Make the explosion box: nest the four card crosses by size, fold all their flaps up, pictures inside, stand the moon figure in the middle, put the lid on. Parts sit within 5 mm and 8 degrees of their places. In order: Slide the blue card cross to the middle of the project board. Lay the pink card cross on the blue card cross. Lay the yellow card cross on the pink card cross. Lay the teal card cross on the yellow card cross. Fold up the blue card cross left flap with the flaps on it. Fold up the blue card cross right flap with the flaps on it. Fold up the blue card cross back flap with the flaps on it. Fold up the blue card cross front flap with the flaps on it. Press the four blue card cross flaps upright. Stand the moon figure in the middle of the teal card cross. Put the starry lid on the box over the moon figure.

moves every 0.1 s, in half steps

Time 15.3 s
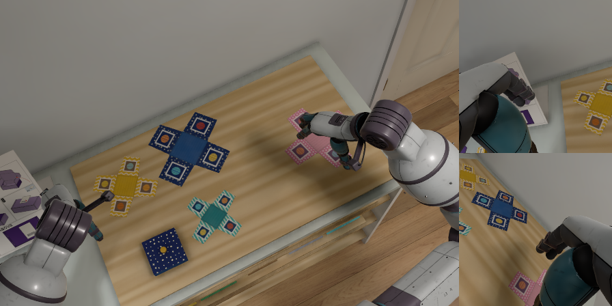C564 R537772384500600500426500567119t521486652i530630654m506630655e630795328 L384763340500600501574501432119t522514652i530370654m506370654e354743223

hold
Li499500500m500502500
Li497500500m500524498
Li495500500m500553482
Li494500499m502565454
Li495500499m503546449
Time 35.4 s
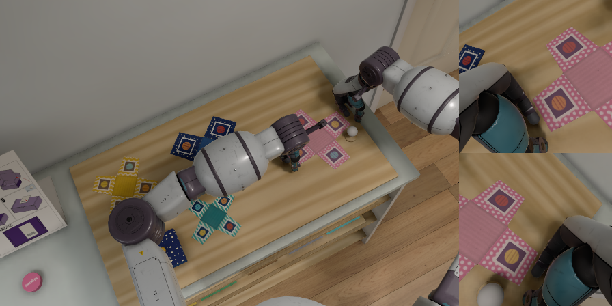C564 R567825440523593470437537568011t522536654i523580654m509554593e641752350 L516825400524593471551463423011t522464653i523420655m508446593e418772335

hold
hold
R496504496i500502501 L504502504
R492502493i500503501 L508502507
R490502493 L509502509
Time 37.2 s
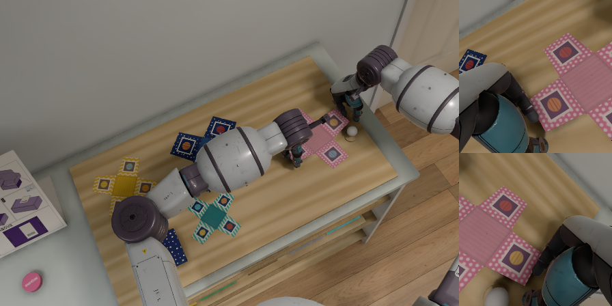C564 R565821438523593471437537568013t522536654i522584656m509554593e641750350 L518822402524593471552463423013t522464653i522416655m508446593e421771337

Ri500498499 L504500502i501503500
R496500498498500502500 L504498502
R498494500491502507500i500498500 L502492500507498490500i501503500
R502488500487506515500 L500488498511494483500
R502486500485508517500 L498486498513492481500
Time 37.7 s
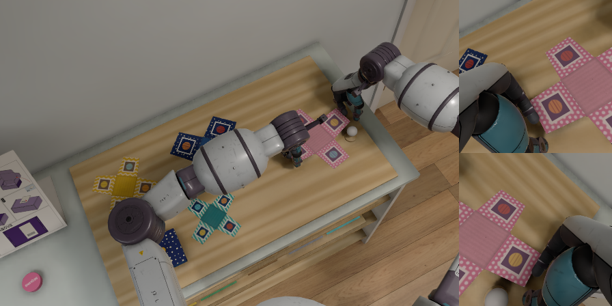C564 R565820438517592466437537568012t522536654i523581655m509554593e641750350 L518820402529592475552463423012t522464653i523419655m508446593e418772335

R502484500487508515500 L498484498513492485500e467506484
R502480500493506514500i500499500 L500478496511494491500i500501499e477494488
R504468498501504512500 L502468496510496497500e486484493
R502440498505502508500 L504440496510498503500e502464500
R502412496508502507500e515484483 L502412496510498505500e508444501
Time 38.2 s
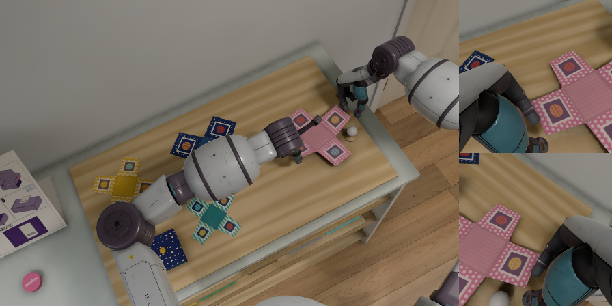C564 R565812438505592462437533570011t522536654i523580655m509554593e644750348 L518812401536592486553467422011t522464653i523421654m508446593e413769333

R502398496507502509500 L502398496510498507500i500499500
R502406494507502509500 L502406496510498507500
R500442498506502504500 L504442498
R500482500 L502480500502500502500i500499501
hold
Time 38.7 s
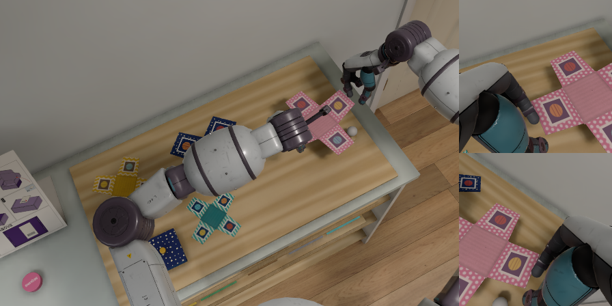C564 R565793437500595467436525573011t522536654i523580655m509554593e647746344 L519794401532594493556475421012t522464653i523419655m508446593e415758333

hold
hold
R500498498i500500499
hold
hold
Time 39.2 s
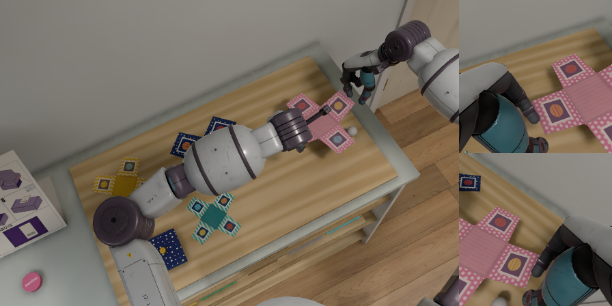C564 R565793437500594467436526573011t522536654i523580654m509554593e647746344 L519794401532594492556475421012t522464653i523419655m508446593e415758333

Ri500501500
hold
Ri500501501
Li500501499
R498500498 L498500502
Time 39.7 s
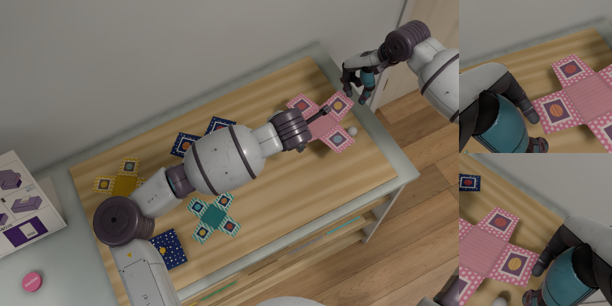C564 R565793437500594467436526573012t522536654i523582655m509554593e647746344 L519794401532594492556475421012t522464653i523419655m508446593e415758333

R484500493500504500500 L480500505500506500500
R469500484500512500500i500499500 L455500507500512500500
R450498473500520500500 L425500509500520500500e440510468
R434498464500526500500 L405500512500526500500e427508457
R426498461500528502500 L397498515500530498500e425514453
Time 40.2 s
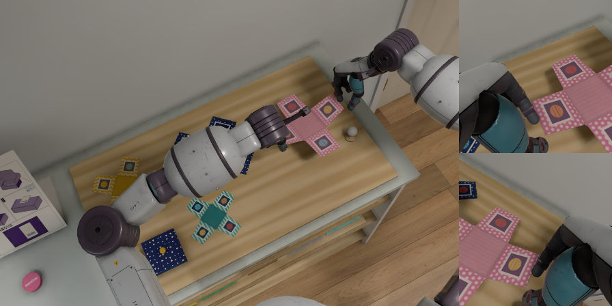C564 R558794433497594467445526579012t522536654i523581655m509554593e647744343 L507794403530595489547475415011t522464653i523420654m508446593e404760327

R422498461502528502500i500499500 L397498517500530498500i500499501e431520453
R423502459500530500500 L397502519500530500500e437518454
R421500459500530500500 L399502519498530500500
R417500458500530502500e473474512 L397502519500530498500
R413500456500530502500e467472516 L398500521500530498500
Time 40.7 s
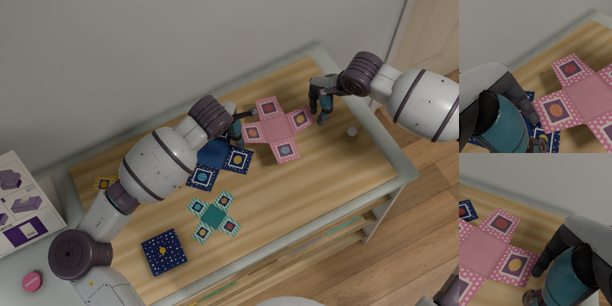C564 R535793422487595470471525592011t522536654i523580655m509554593e643738345 L477794407526594480519475405012t522464653i523419655m508446593e387765315

R409500454500530500500e459472521 L398500521500530500500
R407498456500532500500 L400500524500532500500
R407500456500532500500i500500499 L402502524500532500500
R405498456500530502500 L406500524500532500500i500501500
R405500458500530502500 L408500522500530500500e489506487
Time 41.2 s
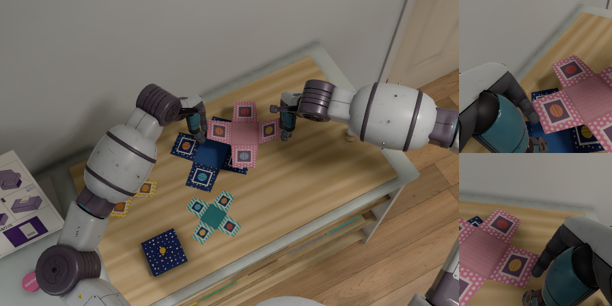C564 R510793410479595475498525597011t522536654i523580654m509554593e629727351 L450794413519594473491474404012t522464653i523419655m508446593e381769308

R404500460500530500500i500501500e416460527 L412500522500530498500e494500494
R404504460500530500500e408464528 L416502523500530500500
R406510462500530500500e404466526 L420512521500530500500i500501499
R426538469500524500500i500501501e424500531 L439540516500524500500
R451570479500514500500e451544539 L459570511500514500500i499500499
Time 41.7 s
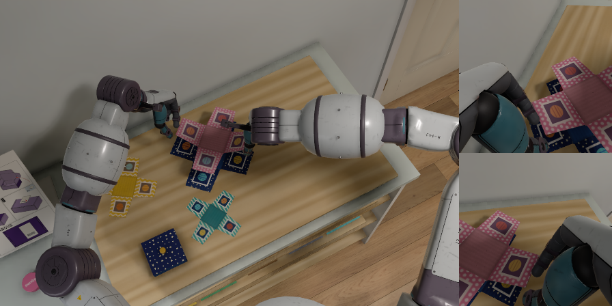C564 R485797400473595482523525594012t522536654i523581655m509554593e606720358 L428797418512594469467475409011t522464653i523420654m508446593e380771308

R478578493e476548530 L484578507500506502500
R494564500e491532517 L498564504i499499500
R500536498500500502500 L504536498
Ri500499500
hold
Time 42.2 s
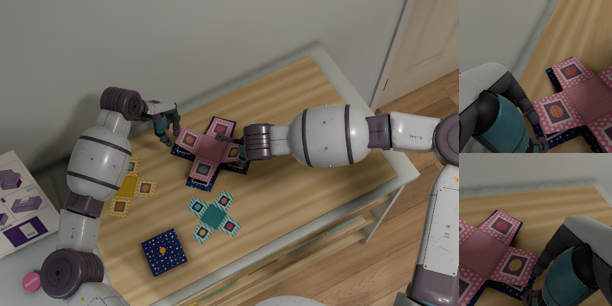C564 R483810399473594482526525593012t522536654i523582655m509554593e602728363 L426811419511594469464474410011t522464653i523420654m508446593e380777307

Li499499501
hold
hold
R500502502 L500502502
R500502502i500499499 L500502502
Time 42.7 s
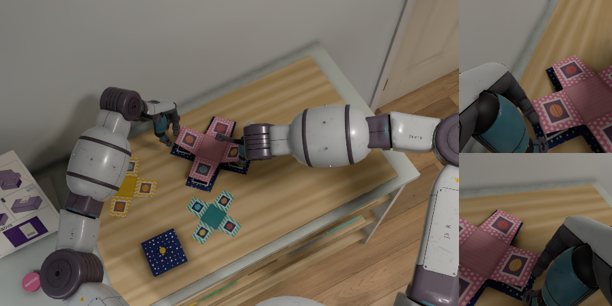C564 R483810399473594482526525593012t522536654i523581655m509554593e602728363 L426811419511594469464474410012t522464653i523418655m508446593e380777307

R500502502 L500502502i500501499
hold
hold
R500500500
Li499500500
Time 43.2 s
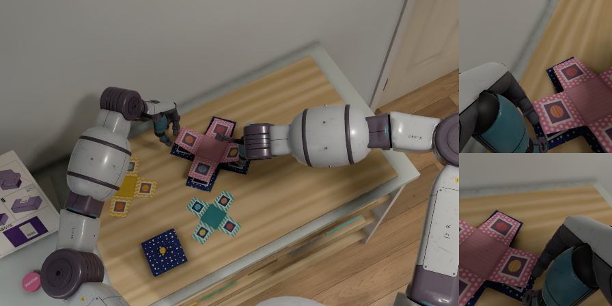C564 R483810399473594482526525593011t522536654i523580654m509554593e602728363 L426811419511594469464474410011t522464653i523419654m508446593e380777307

Ri499501501
hold
hold
hold
hold
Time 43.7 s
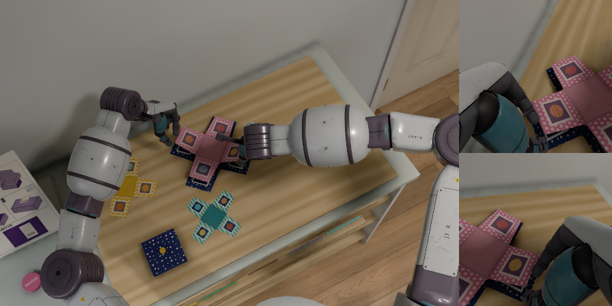C564 R483810399473594482526525593012t522536654i523581655m509554593e602728363 L426811419511594469464474410012t522464653i523419655m508446593e380777307

hold
hold
Ri500500499
hold
Li499500501
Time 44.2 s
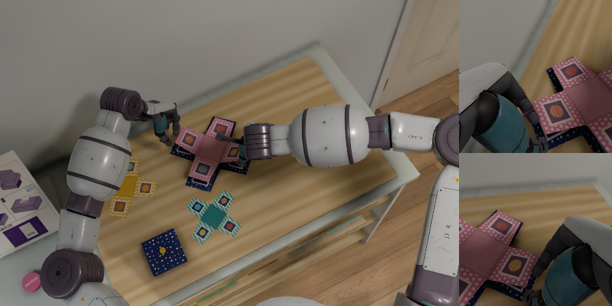C564 R483810399473594482526525593011t522536654i523581654m509554593e602728363 L426811419511594469464474410012t522464653i523419655m508446593e380777307

hold
hold
hold
Li500501499
hold
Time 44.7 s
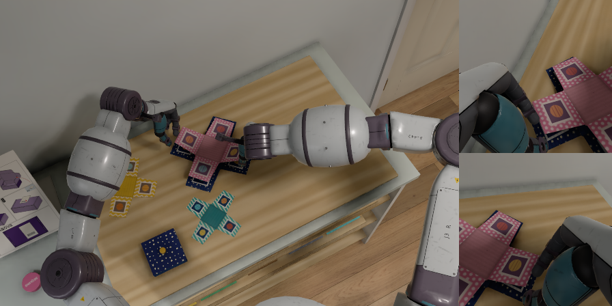C564 R483810399473594482526525593012t522536654i523581654m509554593e602728363 L426811419511594469464474410011t522464653i523419655m508446593e380777307

Ri500500501
hold
hold
Ri500499500
Li499499500
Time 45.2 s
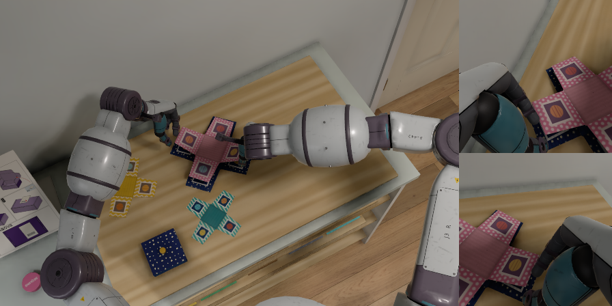C564 R483810399473594482526525593012t522536654i523581655m509554593e602728363 L426811419511594469464474410011t522464653i523420655m508446593e380777307

R496512500e499518508 L496510498
R492532497500498500500e497544518 L490526493500498500500
R492542497e497546518 L490534493
R494534500i500499499e497532512 L494532498
R498520500e498516506 L500520500
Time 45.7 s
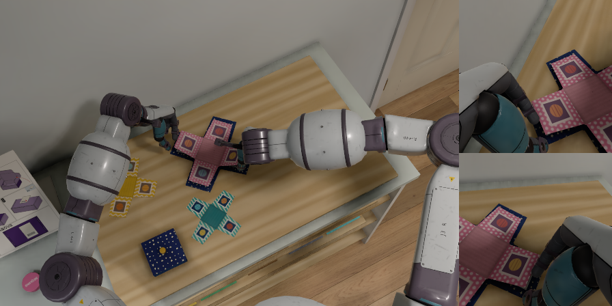C564 R481817399473595482525525594011t522536654i523580655m509554593e602735366 L424817418511594469465474410012t522464653i523419655m508446593e378780306

R502514498e500506502 L502512498
R504514498 L502514498
R506520498i499501500 L498520500
R506524498 L498524502
R506526496i499502501 L498526504
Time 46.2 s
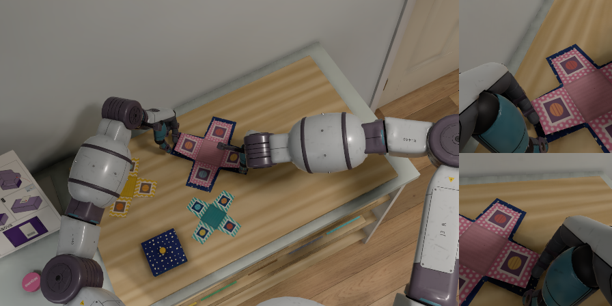C564 R483822398473595482525525593011t522536654i523579654m509554593e603737366 L424821418511594469466474410012t522464653i523419655m508446593e378782305

R508518497 L496518504
R512506495 L490506503
R514486495 L486486503
R514468495i500499500 L488468503i500499500
R510454497e515482489 L492452503i500499500
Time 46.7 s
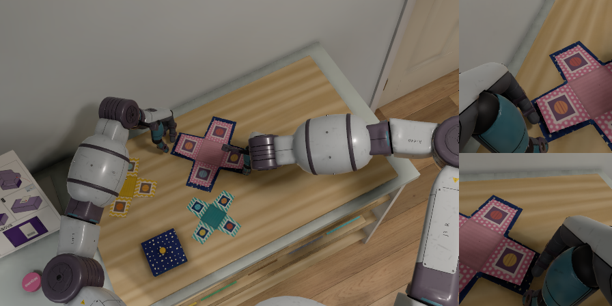C564 R486821397473594482525525594012t522536654i523581655m509554593e606736365 L421821419511594469465474410012t522464653i523419655m508446593e379782306

R504446498e509482491 L496444502i500501500
R500456500 L498458500i500501500
R500480500 L498480502
hold
hold
